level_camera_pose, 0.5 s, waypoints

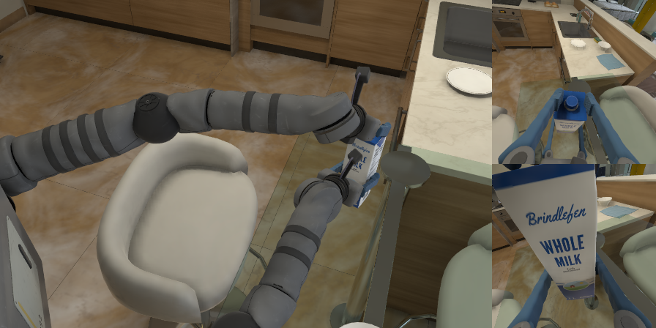R 291 806 796, 55 40 73, 80 0 -60, 66. L 290 643 790, 53 57 63, 76 0 -65, 45. Camera 888, 1 70 72, 100 -1 0
R573702449555540573580500440066 L573661448553557563576500435045

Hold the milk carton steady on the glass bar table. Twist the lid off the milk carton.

R573702449555541573580500440058 L572661448581558508510500400045
